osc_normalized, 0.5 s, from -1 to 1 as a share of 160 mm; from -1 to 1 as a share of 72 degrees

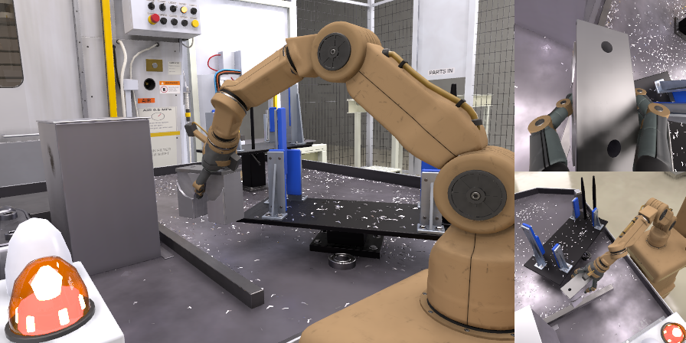R 568 79 208, 66 -12 -74, 26 -89 38, 54, tips 0 -38 122, 10 33 123, -10 29 123. Camera -132 438 365, 81 -56 -17, -57 -82 -4

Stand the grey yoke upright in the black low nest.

[-0.432, -0.537, 0.197, 0.008, -0.001, -0.056, 0.26, 0.000, 0.000, 0.000, 0.000, 0.000, 0.000, 0.000, 0.000, 0.000]
